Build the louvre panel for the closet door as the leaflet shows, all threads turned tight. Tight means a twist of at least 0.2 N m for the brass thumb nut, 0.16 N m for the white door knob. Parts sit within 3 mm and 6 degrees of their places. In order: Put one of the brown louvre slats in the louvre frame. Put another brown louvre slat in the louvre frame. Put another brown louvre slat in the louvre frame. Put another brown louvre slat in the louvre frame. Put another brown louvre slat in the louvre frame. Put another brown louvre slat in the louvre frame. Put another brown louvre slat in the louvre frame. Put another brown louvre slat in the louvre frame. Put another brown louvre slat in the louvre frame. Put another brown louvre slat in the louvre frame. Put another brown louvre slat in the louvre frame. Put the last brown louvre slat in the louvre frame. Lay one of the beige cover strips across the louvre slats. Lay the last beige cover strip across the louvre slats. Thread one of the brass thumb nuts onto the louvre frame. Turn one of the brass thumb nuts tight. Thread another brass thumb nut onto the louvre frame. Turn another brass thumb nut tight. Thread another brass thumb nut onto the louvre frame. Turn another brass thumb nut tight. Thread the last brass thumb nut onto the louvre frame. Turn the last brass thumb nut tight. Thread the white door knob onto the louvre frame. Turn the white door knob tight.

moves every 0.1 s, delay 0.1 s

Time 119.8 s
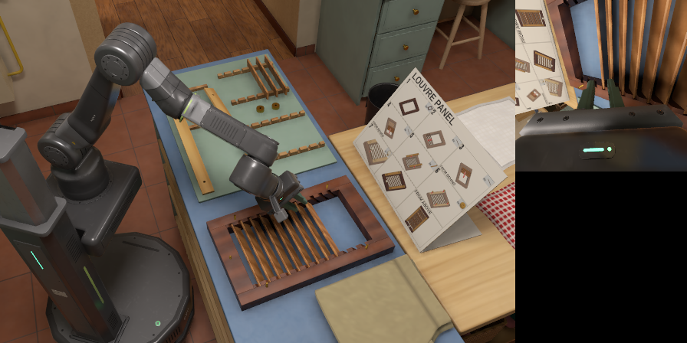C550 R528757441556579524427561469022e429651464

R488500554497501507500
R489500554497501506500
R489499555498500506500
R488500554498500506500
R488500553498500506500
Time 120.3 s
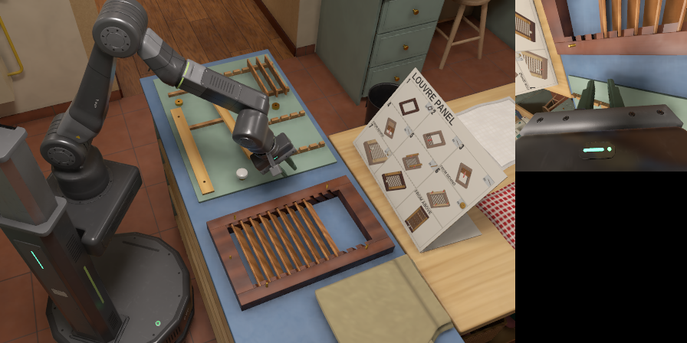C550 R522757474545587519419549467022e425646480

R488500554498500506500
R488500554497500506500
R488500554497500506500
R488500553498500506500
R488500553498501506500
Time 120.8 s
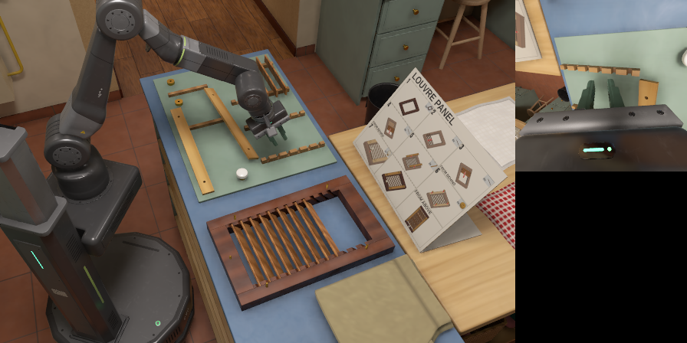C550 R516757503535593514414538465022e422645494

R488499553498501506500
R489499554498500506500
R488499553498500506500
R488500553498500506500
R488499553498500506500
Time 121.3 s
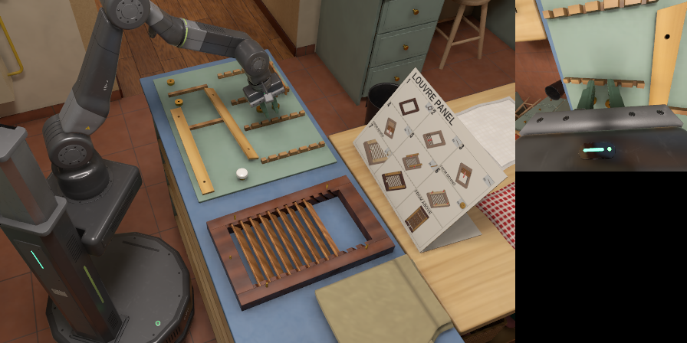C550 R510757532524597509410526464022e421648508

R488499553498500507500
R488499553498500507500
R488499552498500506500
R488499552498500506500
R488499553498500506500
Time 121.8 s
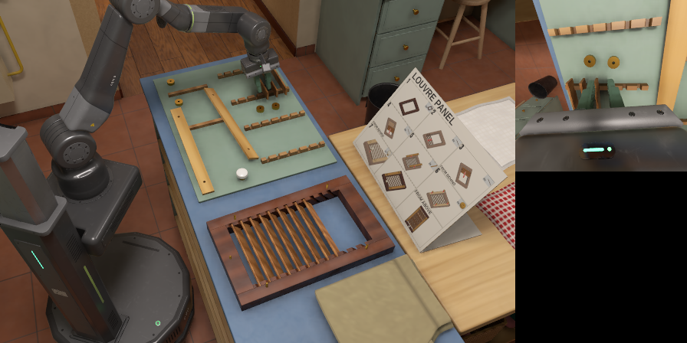C550 R505757559513599505408514464022e423655523

R488499552498500506500
R488500549498500505500
R491504539499500504500
R493509526499500503500
R497506512
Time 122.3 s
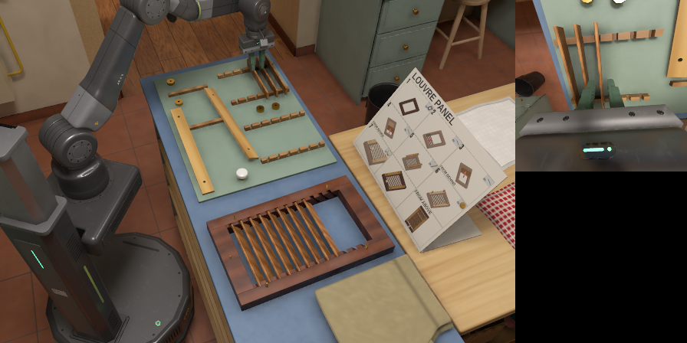C550 R499758588502600500407502463022e426667539

R498501503
hold
hold
hold
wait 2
R499499498
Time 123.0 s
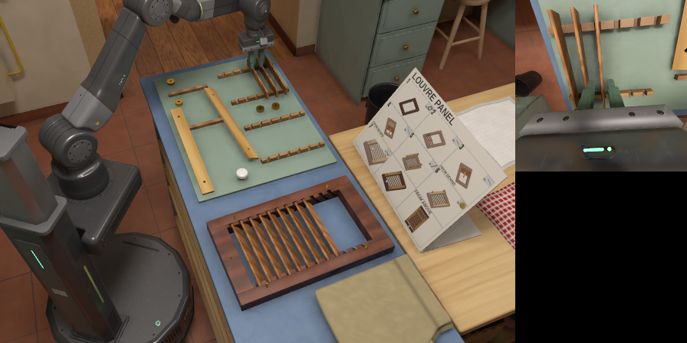C550 R498760591501600499407500463022e426669541

hold
hold
hold
R499508498500501501500
R499517498501501501500
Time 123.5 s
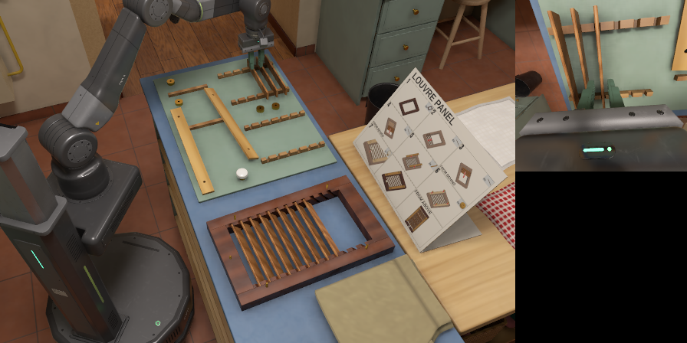C550 R498760591501600499407500463022e426669541

R499520498
R498515499
R498508499
R499502500
hold
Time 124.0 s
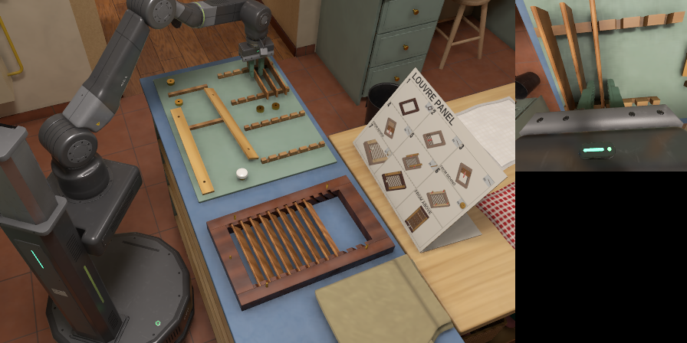C550 R498768591500600500407500464022e428672542

R499499499500500500478
hold
hold
hold
hold
hold
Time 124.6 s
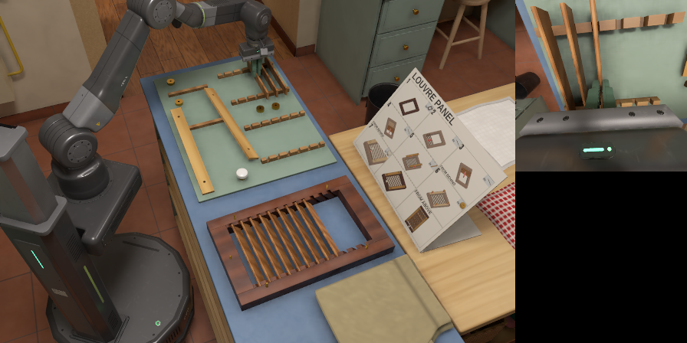C550 R498768590500600500407500464005e428672542

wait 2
R498480500
R499463497
R502460484501500498500
R506471469502500497500
R509483456503500495500
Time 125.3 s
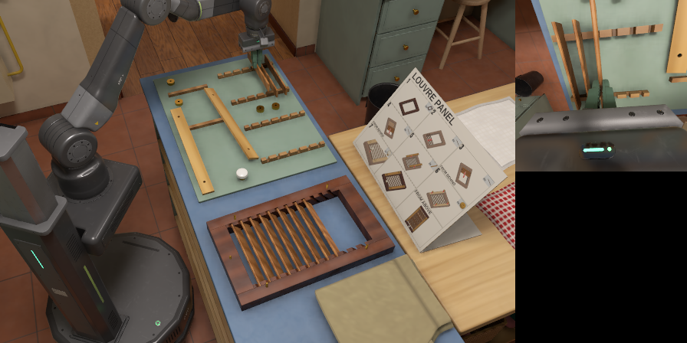C550 R498757588501600501407501464005e426666538

R510494450503499494500
R510498448502499494500
R510499447502500494500
R510499447503500494500
R511499447503499494500
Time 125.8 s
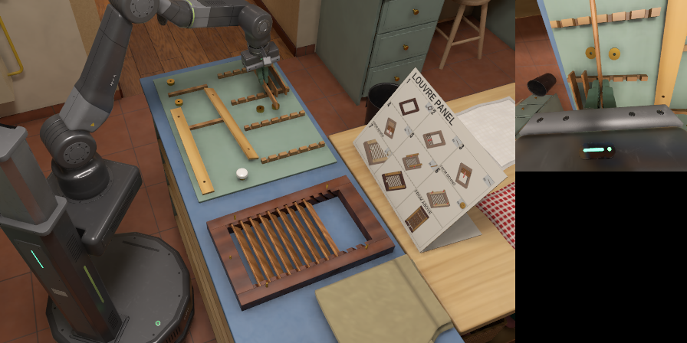C550 R505753559512599507408513464005e422654522

R511499447503499494500
R510499448503500494500
R510498448502500494500
R510498448502500494500
R510499447503499494500
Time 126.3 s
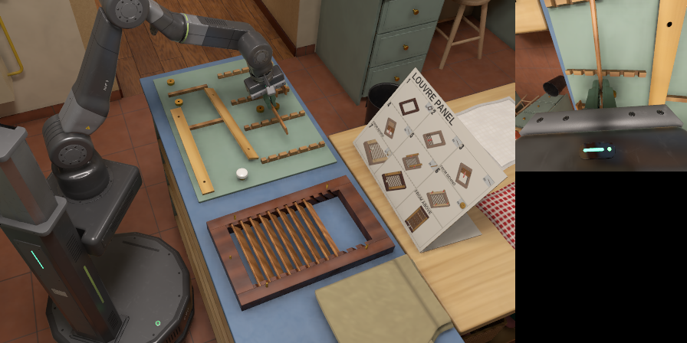C550 R511753531523597512410526464005e421648507

R510499447503499494500
R511498448503500494500
R511499449503500494500
R510499448502500494500
R510499448502500494500
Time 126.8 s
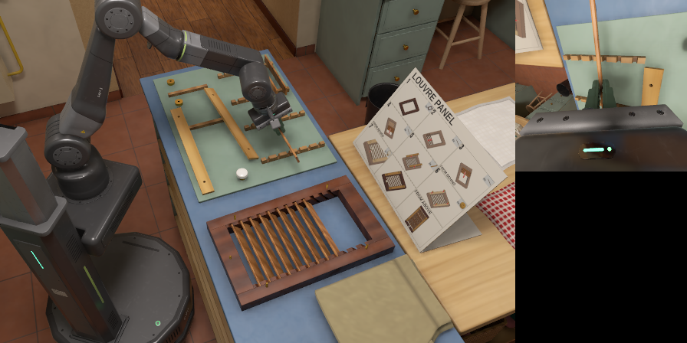C550 R517752502533592519414538465005e421645493

R510498448503500494500
R511498448503499494500
R511499448503499494500
R511499449503500494500
R510499449503500494500
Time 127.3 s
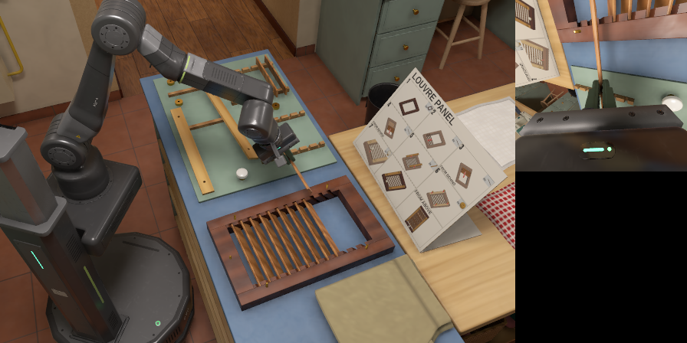C550 R523752473543587524419549467005e424646480

R510498448502500494500
R510498448503499494500
R511499449503499494500
R512501451503500494500
R513503456502500494500
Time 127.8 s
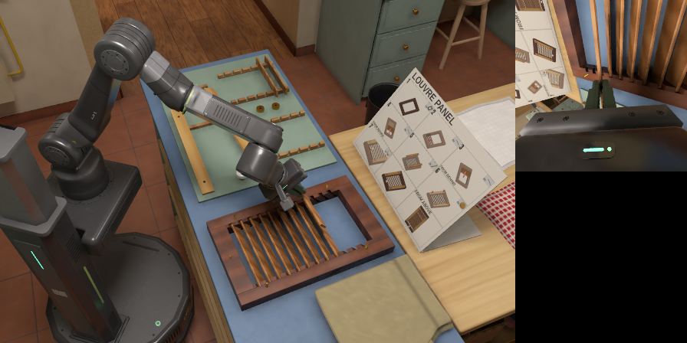C550 R530752445552580529426559469005e429651464

R515510471502500496500
R518517487501500498500
R517520500
R514518506
R507510505
